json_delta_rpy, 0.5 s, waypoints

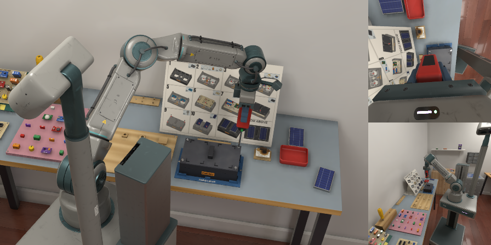R -220 -519 222, 1 0 -100, -31 95 0, 42. Base. Camera -643 791 1453, 32 -65 -69, -88 -47 3

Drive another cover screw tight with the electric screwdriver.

{"arm": {"position": {"x": -3.6, "y": 9.1, "z": 10.9}, "rotation": {"roll": -0.1, "pitch": 0.4, "yaw": 1.5}, "grip": 0.29}}
